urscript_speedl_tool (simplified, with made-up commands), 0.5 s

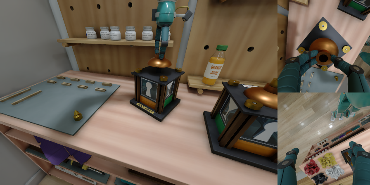R 345 -68 -206, 0 100 0, -71 0 71, 126, tips 0 -75 146, 12 74 147, -12 74 147. L 83 80 407, -1 100 1, -5 1 -100, 29, tips 0 24 145, 12 -22 146, -12 -22 146. Base. Head 45 32. Camera 318, 0 53 85, 100 0 0

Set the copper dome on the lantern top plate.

right: speedl(in_tool([0.000, 0.000, 0.000, 0.00, 0.00, 0.00]), a=5)
right: rq_move(0)
right: set_thumb([0.000, 0.000, 0.000])
right: set_index([0.000, 0.000, 0.000])
right: set_middle([0.000, 0.000, 0.000])
left: speedl(in_tool([0.001, 0.000, 0.022, 0.00, 0.00, 0.00]), a=5)
left: rq_move(227)
left: set_thumb([0.000, 0.000, 0.000])
left: set_index([0.000, 0.000, 0.000])
left: set_middle([0.000, 0.000, 0.000])
set_base([0.000, 0.000, 0.000])
set_head([0.00, 0.00])
